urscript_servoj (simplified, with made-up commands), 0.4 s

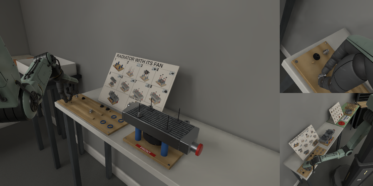R joints -107 19 82 -21 -71 36, -51 613 29, 0 0 -100, 30 96 0, 0, tips 20 43 148, 22 69 150, 8 53 81, -14 50 72. Torso joints 735. Base. Camera 384 -228 445, -5 92 -39, 100 7 4
servoj([-1.8652, 0.3360, 1.4339, -0.3652, -1.2359, 0.6208])
rq_move(255)
set_thumb([0.020, 0.043, 0.148])
set_index([0.022, 0.069, 0.150])
set_middle([0.008, 0.053, 0.081])
set_ring([-0.014, 0.050, 0.072])
set_torso([0.735])
set_base([0.000, 0.000, 0.0000])

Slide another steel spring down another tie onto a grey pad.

servoj([-1.8078, 0.2863, 1.5943, -0.3233, -1.3211, 0.5276])
set_thumb([0.020, 0.048, 0.147])
set_index([0.022, 0.064, 0.149])
set_middle([0.008, 0.052, 0.080])
set_base([0.000, 0.000, 0.0003])
